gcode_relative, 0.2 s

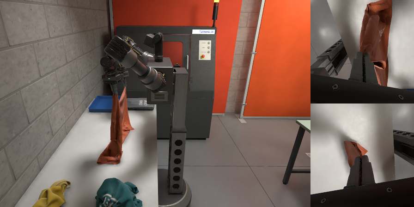R 337 -235 367, -20 1 -98, -98 0 20, 2. L 334 254 472, -17 0 -99, 87 -46 -15, 2. Base. Camera 89 1522 934, -1 -92 -39, -100 1 1

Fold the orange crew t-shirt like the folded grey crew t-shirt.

T1 G91 G1 X0.0 Y0.0 Z0.0 A0.0 B0.0 C0.0 S4.0
T2 G91 G1 X0.0 Y0.0 Z0.0 A0.0 B0.0 C0.0 S0.4
M100 (base) -9.9 0.0 0.0
